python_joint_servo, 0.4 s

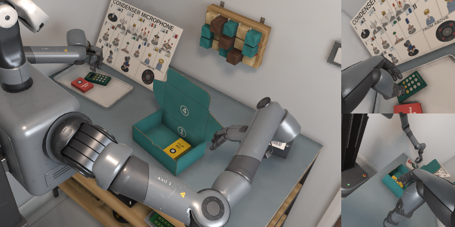R joints 27 65 -13 89 111 -97 -78, 512 -344 178, -2 10 -100, -15 98 10, 96, tips 17 -13 122, 29 105 124, 6 107 125, -18 107 121. L joints 13 65 -29 103 30 -61 62, 584 417 76, 0 0 -100, -91 -41 0, 19, tips 17 -29 123, 25 -63 125, 6 -68 124, -14 -63 121. Torso joints 683. Camera -245 -700 1059, 58 47 -67, 67 -73 7
right.servo_j([0.470, 1.129, -0.221, 1.561, 1.941, -1.697, -1.354])
right.gripper.move(0.096)
right.move_thumb(0.017, -0.013, 0.122)
right.move_index(0.029, 0.105, 0.124)
right.move_middle(0.006, 0.107, 0.125)
right.move_ring(-0.018, 0.107, 0.121)
left.servo_j([0.219, 1.141, -0.502, 1.796, 0.531, -1.057, 1.089])
left.gripper.move(0.019)
left.move_thumb(0.017, -0.029, 0.123)
left.move_index(0.025, -0.063, 0.125)
left.move_middle(0.006, -0.068, 0.124)
left.move_ring(-0.014, -0.063, 0.121)
torso.move(0.683)

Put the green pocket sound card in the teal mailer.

right.move_index(0.029, 0.106, 0.124)
right.move_ring(-0.018, 0.107, 0.122)
left.gripper.move(0.008)
left.move_thumb(0.017, -0.035, 0.123)
left.move_index(0.025, -0.055, 0.125)
left.move_middle(0.006, -0.061, 0.124)
left.move_ring(-0.014, -0.054, 0.121)
